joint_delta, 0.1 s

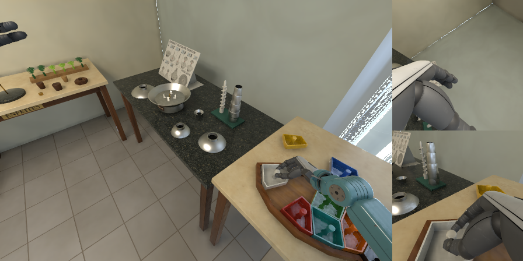R joints 20 35 -25 93 41 -43 49, 540 -212 59, 15 59 -79, 97 -25 0, 8, tips 16 30 124, 16 60 126, 6 45 63. L joints -1 43 62 131 94 -61 88, 365 400 529, 54 -83 17, -84 -53 9, 96, tips 15 12 123, 21 -106 124, 4 -106 125. Torso joints 388. Base. Camera 124 17 609, 71 15 -69, 20 -98 0

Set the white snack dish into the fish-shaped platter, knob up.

R500500500500500500500504t500496500i499505500m500500501 B500500500
